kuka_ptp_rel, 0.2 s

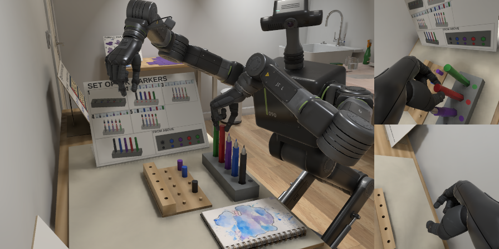R joints 129 23 -86 61 -84 79 -165, 649 -100 314, 0 0 -100, 89 45 0, 17, tips 15 25 124, 15 69 126, 6 44 74, -10 40 66, -21 39 60. L joints 104 30 -65 127 80 -82 44, 387 -7 169, 2 -2 -100, -60 80 -3, 3, tips 15 -35 124, 16 -61 125, 7 -45 63, -10 -43 56, -22 -42 51. Torso joints 150. Base. Camera 1026 709 536, -54 -77 -35, -81 58 -2

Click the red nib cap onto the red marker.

R: PTP_REL {A1 0.03, A2 0.06, A3 0.00, A4 0.13, A5 0.00, A6 0.01, A7 0.08}
R: GRIP(16.8)
L: PTP_REL {A1 0.10, A2 -0.07, A3 0.07, A4 -0.01, A5 0.09, A6 -0.08, A7 0.06}
L: GRIP(4.1)
L: SET_thumb({thumb_x -1.0, thumb_y 7.5, thumb_z 2.5})
L: SET_index({index_x -1.1, index_y -9.0, index_z 2.6})
